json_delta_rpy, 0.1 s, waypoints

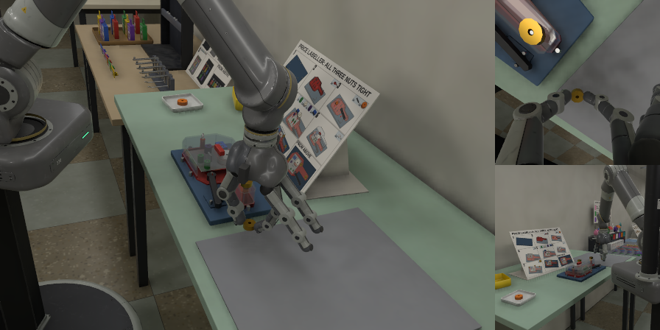R 577 -76 917, 0 0 -100, 94 -33 0, 20, tips 0 -23 176, 30 127 155, 0 20 178, -30 126 155. Base. Camera 607 -769 1450, -6 86 -51, 99 12 9

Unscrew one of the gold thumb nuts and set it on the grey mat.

{"arm": {"position": {"x": -0.7, "y": 0.4, "z": -28.1}, "rotation": {"roll": -0.1, "pitch": -0.4, "yaw": 0.6}, "grip": 0.04, "thumb": {"thumb_x": 0.0, "thumb_y": 7.7, "thumb_z": -2.4}, "index": {"index_x": 0.0, "index_y": -1.4, "index_z": 1.6}, "middle": {"middle_x": 0.0, "middle_y": -11.5, "middle_z": -4.1}, "ring": {"ring_x": 0.0, "ring_y": 0.3, "ring_z": 0.5}}}
